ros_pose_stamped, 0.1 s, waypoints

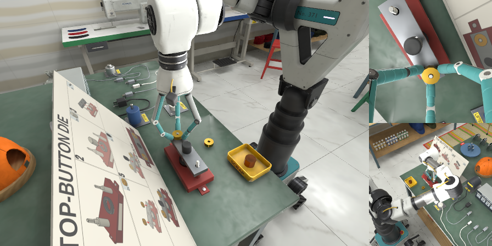R 539 -28 80, 0 0 -100, 47 -88 0, 26, tips 0 -19 199, 17 10 199, -16 10 199. Base. Camera 712 308 444, -38 -65 -65, -85 52 -2
pose: {position: {x: 0.5385, y: -0.0282, z: 0.0801}, orientation: {x: 0.971, y: 0.241, z: 0.000, w: 0.001}}
gripper: {position: 0.0256}
thumb: {thumb_x: 0.0000, thumb_y: -0.0188, thumb_z: 0.1986}
index: {index_x: 0.0172, index_y: 0.0098, index_z: 0.1989}
middle: {middle_x: -0.0163, middle_y: 0.0100, middle_z: 0.1988}
base: {forward: 0.0000, left: 0.0000, turn_left: 0.000}

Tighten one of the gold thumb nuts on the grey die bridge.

pose: {position: {x: 0.5385, y: -0.0282, z: 0.0809}, orientation: {x: 0.974, y: 0.224, z: 0.000, w: 0.001}}
gripper: {position: 0.0320}
thumb: {thumb_x: 0.0000, thumb_y: -0.0222, thumb_z: 0.1987}
index: {index_x: 0.0199, index_y: 0.0113, index_z: 0.1989}
middle: {middle_x: -0.0191, middle_y: 0.0114, middle_z: 0.1989}
base: {forward: 0.0000, left: 0.0003, turn_left: 0.000}
